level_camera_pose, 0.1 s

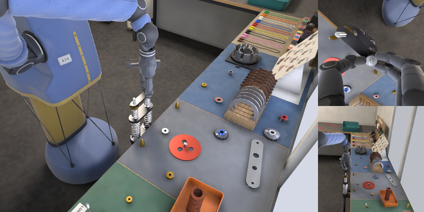R -28 642 782, 0 100 0, -12 0 99, 20, tips 0 -23 158, 15 19 161, -15 19 161. Base. Camera 782, 2 68 73, 100 -3 0
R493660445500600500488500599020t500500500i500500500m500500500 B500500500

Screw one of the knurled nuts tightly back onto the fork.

R493660445499600500529501596005t500506497i500494497m500493496
